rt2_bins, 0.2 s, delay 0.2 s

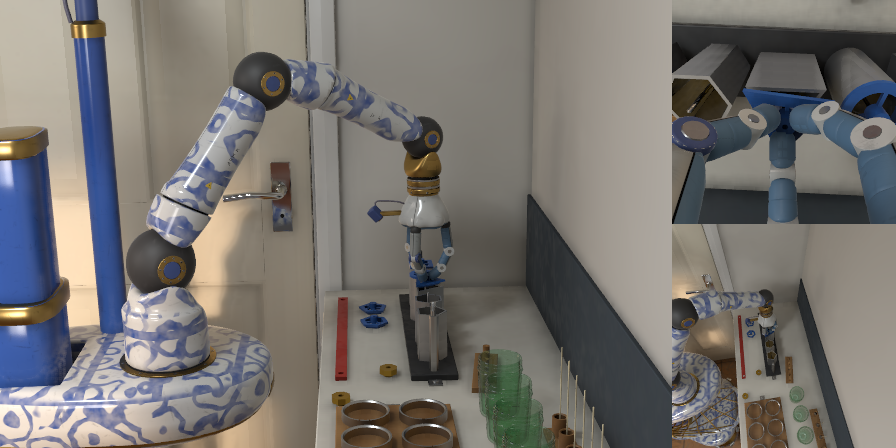R 507 215 125, 1 -3 -100, 47 88 -2, 8, tips 0 -12 146, 10 7 146, -11 5 146. Base. Camera 361 -1640 720, -1 97 -26, 100 0 -3

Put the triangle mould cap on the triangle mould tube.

0 128 128 126 128 128 128 255 128 128 128 128 128 128 128 128 128 128 128 128
